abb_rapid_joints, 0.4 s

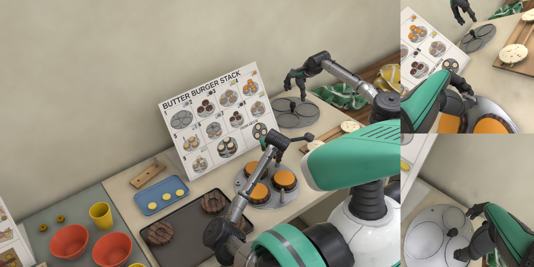R joints 103 32 -91 34 89 -56 3, 755 -358 98, 0 -1 -100, 100 -1 0, 80, tips 15 -1 124, 23 94 125, 7 94 125, -10 40 66, -21 39 60. L joints 64 7 -56 96 28 -84 40, 532 -111 48, 3 -8 -100, -91 42 -6, 5, tips 15 -36 124, 23 -56 125, 6 -57 125, -10 -43 56, -22 -42 51. Torso joints 206. Base. Camera -290 501 1038, 71 -29 -64, -46 -88 -11
T_ROB_R: MoveAbsJ [103.4,31.9,-90.9,33.8,88.6,-56.2,2.9], vmax, fine, tool0;
T_ROB_R: g_MoveTo 80.1;
T_ROB_R: Set_thumb [14.5,-0.6,124.2];
T_ROB_R: Set_index [23.4,94.5,125.1];
T_ROB_R: Set_middle [6.6,94.3,125.2];
T_ROB_R: Set_ring [-10.2,40.5,65.9];
T_ROB_R: Set_little [-21.1,39.0,59.8];
T_ROB_L: MoveAbsJ [64.1,7.3,-56.2,96.1,28.4,-83.9,40.3], vmax, fine, tool0;
T_ROB_L: g_MoveTo 5.0;
T_ROB_L: Set_thumb [14.9,-36.4,124.0];
T_ROB_L: Set_index [23.4,-55.5,125.3];
T_ROB_L: Set_middle [6.1,-57.2,124.6];
T_ROB_L: Set_ring [-9.9,-43.1,56.0];
T_ROB_L: Set_little [-21.7,-41.9,51.1];
Set_torso [205.8];
Set_base [0.0,0.0,0.0];

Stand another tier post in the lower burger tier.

T_ROB_R: g_MoveTo 80.5;
T_ROB_R: Set_thumb [14.7,-0.4,124.2];
T_ROB_R: Set_index [23.4,94.4,125.1];
T_ROB_R: Set_middle [6.6,94.5,125.2];
T_ROB_R: Set_ring [-10.2,40.5,65.5];
T_ROB_R: Set_little [-21.2,39.0,59.5];
T_ROB_L: MoveAbsJ [63.8,7.5,-56.4,96.0,28.1,-83.4,40.4], vmax, fine, tool0;
T_ROB_L: g_MoveTo 0.0;
T_ROB_L: Set_thumb [15.9,-41.4,123.0];
T_ROB_L: Set_index [22.4,-51.5,124.3];
T_ROB_L: Set_middle [6.1,-55.2,123.6];
T_ROB_L: Set_ring [-10.1,-43.4,55.9];
T_ROB_L: Set_little [-21.0,-41.1,51.8];
Set_base [-0.1,0.2,0.0];
